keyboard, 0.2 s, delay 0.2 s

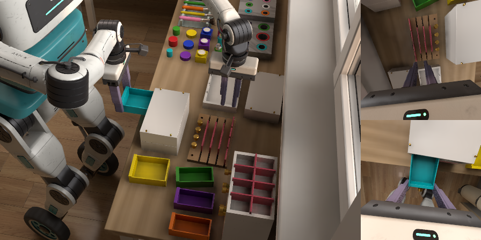R -174 1020 955, 5 100 -1, -20 0 -98, 77. L 148 982 909, 0 100 0, -97 0 23, 22. Base. Camera 1090, 0 76 65, 100 0 0

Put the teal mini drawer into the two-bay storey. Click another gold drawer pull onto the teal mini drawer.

R> d23 s5 x10
